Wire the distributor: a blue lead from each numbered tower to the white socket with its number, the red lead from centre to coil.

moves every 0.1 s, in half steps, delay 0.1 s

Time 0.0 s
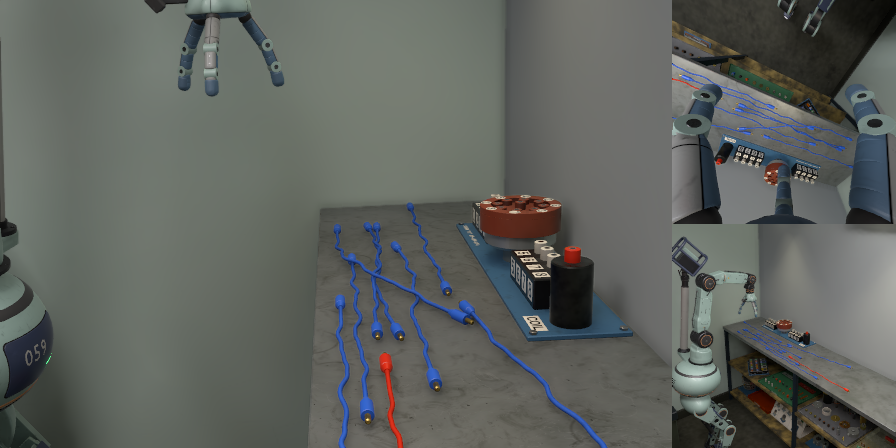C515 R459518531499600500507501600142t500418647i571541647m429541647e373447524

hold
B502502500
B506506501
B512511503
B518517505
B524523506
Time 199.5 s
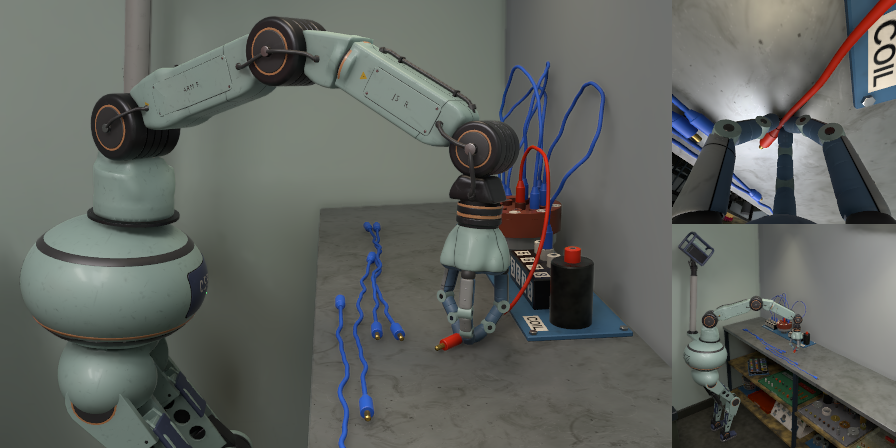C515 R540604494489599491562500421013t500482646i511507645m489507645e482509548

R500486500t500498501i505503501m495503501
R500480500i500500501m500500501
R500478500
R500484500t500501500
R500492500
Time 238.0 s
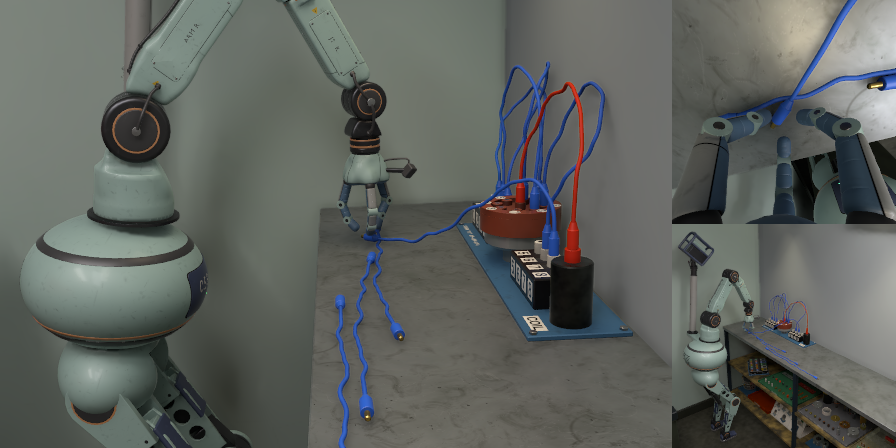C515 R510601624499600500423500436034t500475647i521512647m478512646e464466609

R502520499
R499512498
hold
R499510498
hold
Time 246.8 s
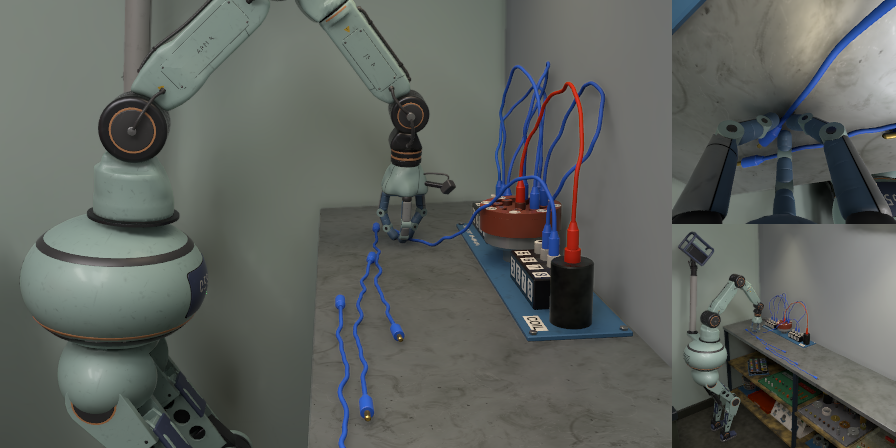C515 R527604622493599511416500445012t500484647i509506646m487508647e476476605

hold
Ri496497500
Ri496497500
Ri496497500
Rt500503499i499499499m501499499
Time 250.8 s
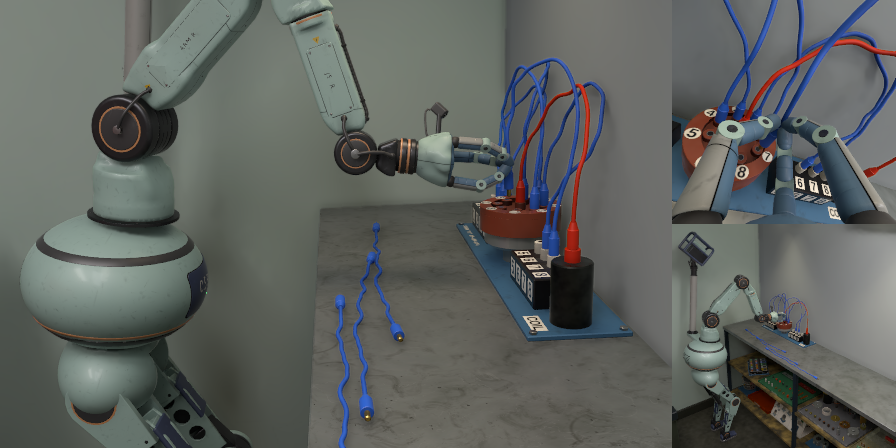C515 R569562569599513495495500400001t500487646i504503646m495504642e474475582

R506512501
R502506499
hold
R500500500
hold
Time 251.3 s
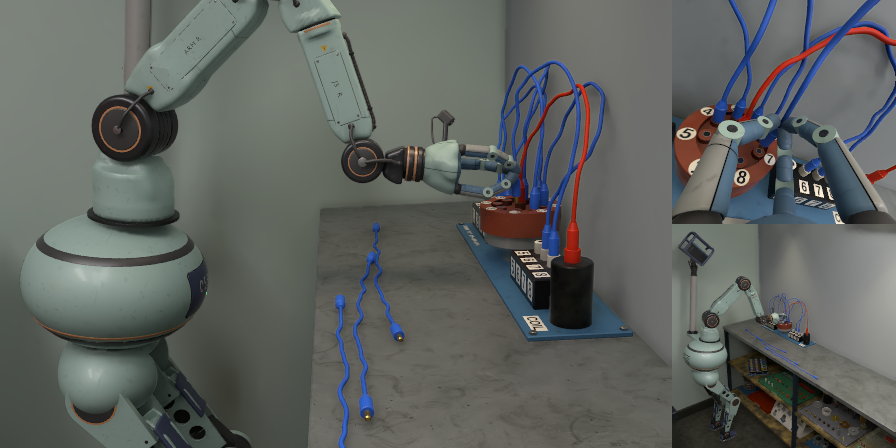C515 R570564569599513495495500400001t500486646i504503646m495504643e475476582

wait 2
R498498501495500506500
R500498503493500511500
R500504503496500508500
R502510499
R505512496
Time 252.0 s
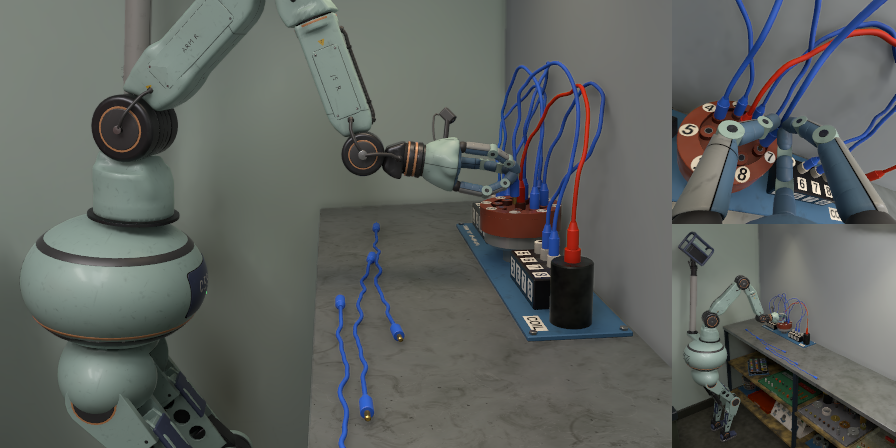C515 R570565569598518495495497400001t500486646i504503646m495504643e474475583

R508512497
R504512499
R500512500
R498512501
R500512500t500521488i476485479m517489487
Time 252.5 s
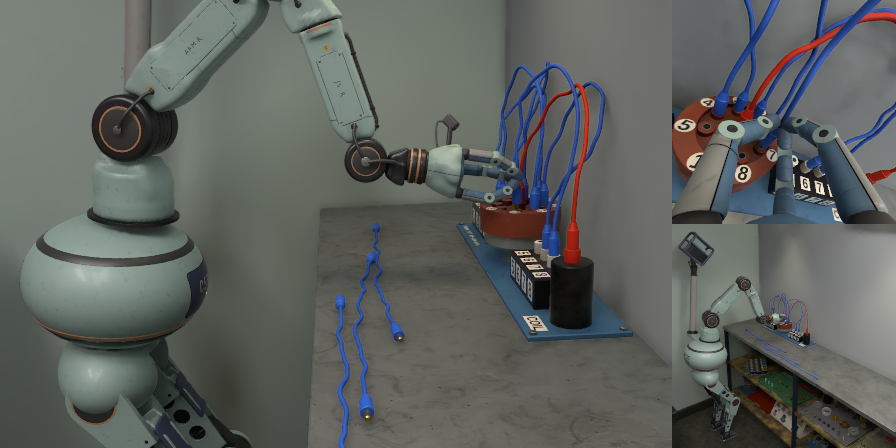C515 R571568569598517495495497400001t500486646i504503646m495504643e476477582

R500510500t500524485i472483474m521487483
Rt500527483i469481470m524485479
Rt500530480i466479465m527483475
Rt500532476i463478459m530482470
R500508500t500534475i462477456m531481468
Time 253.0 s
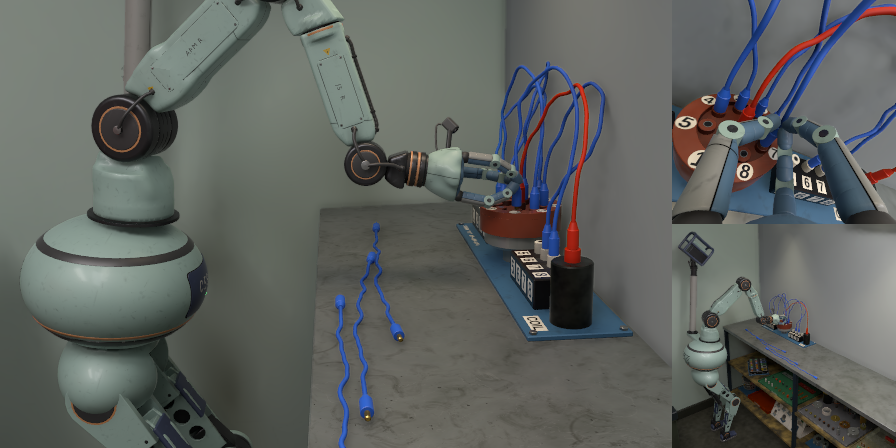C515 R571569569598517495495497400000t500487646i504503646m495504642e477477582

R500520500
R500534500
R499546498t500533475
R499548498
R499548498
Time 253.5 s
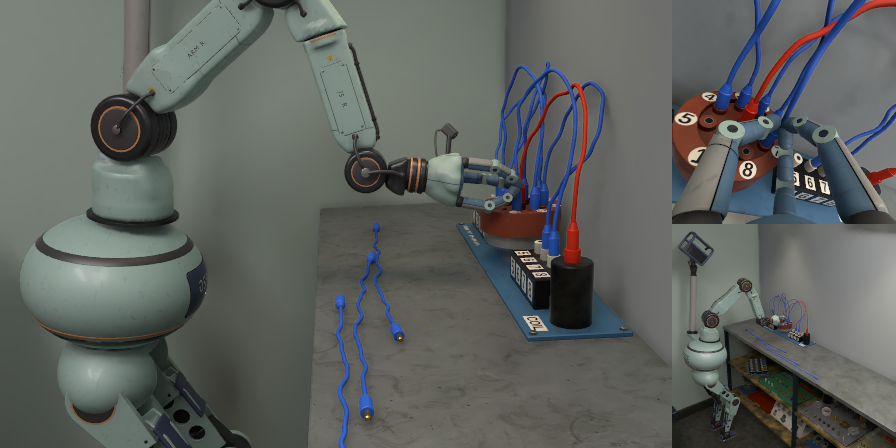C515 R571571569599515495495497400000t500487646i504503646m496505642e480481582

R499542498
R500522497
R499504498
R499502498
hold
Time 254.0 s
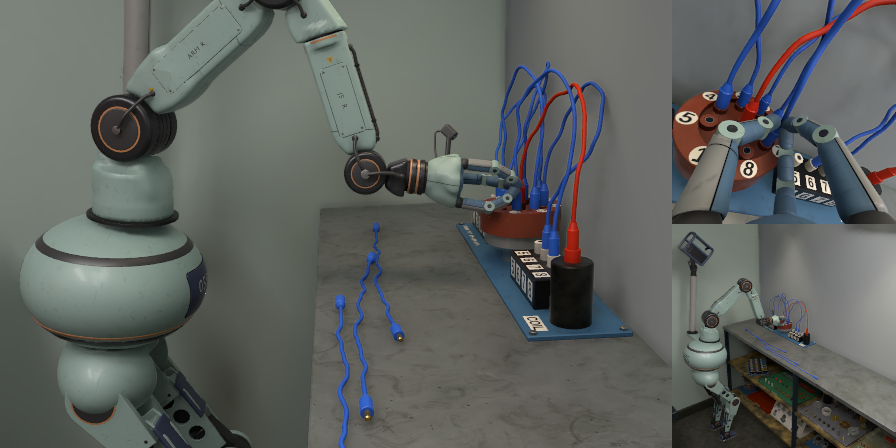C515 R571571569599516495495497400000t500487646i504503646m496505642e478479582

hold
hold
R499502498t500530478i465479462m527482473
R499500498t500517489i481488482m513490488
Rt500499498i504502497m494501501
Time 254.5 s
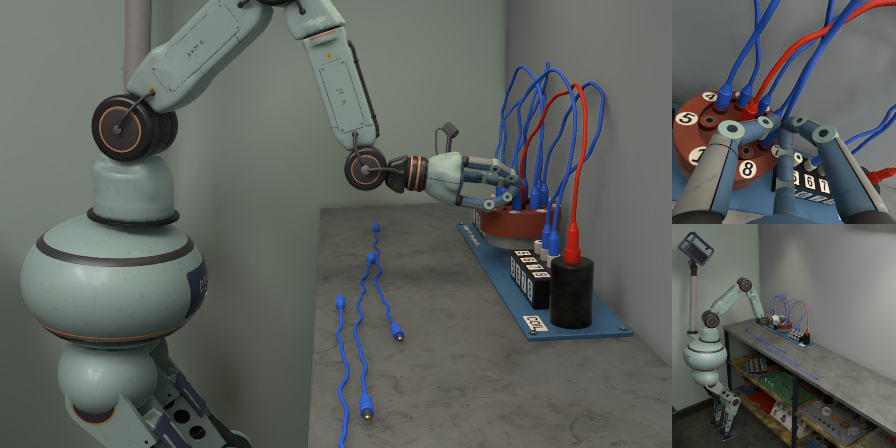C515 R571570569598517495495497400001t500487646i504503646m496504642e478479582

R499500498t500493500i513507500m487506504
R489498499t500492501i515508501m486506505
R479494499497500500500i513506502
R466492499494500502500t500498501i505502501m496502501
R452490494492500506500
